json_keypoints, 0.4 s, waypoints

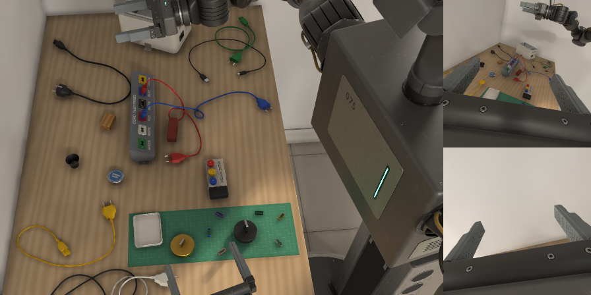R 464 -496 447, 99 -13 -8, -14 -97 -18, 110. L 449 67 367, 4 -100 -7, -100 -4 2, 110. Camera 540 442 1263, -18 -55 -82, -95 31 0
{"right": {"points": [345.4, -479.7, 456.8, 473.4, -432.3, 459.0, 454.6, -558.8, 435.8]}, "left": {"points": [444.8, 186.2, 375.0, 384.5, 64.0, 368.1, 514.4, 69.2, 365.1]}}

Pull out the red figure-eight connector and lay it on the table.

{"right": {"points": [424.8, -498.3, 360.6, 537.2, -433.7, 318.1, 527.8, -561.6, 297.3]}, "left": {"points": [445.1, 186.2, 375.0, 384.7, 64.0, 368.2, 514.6, 69.2, 365.1]}}
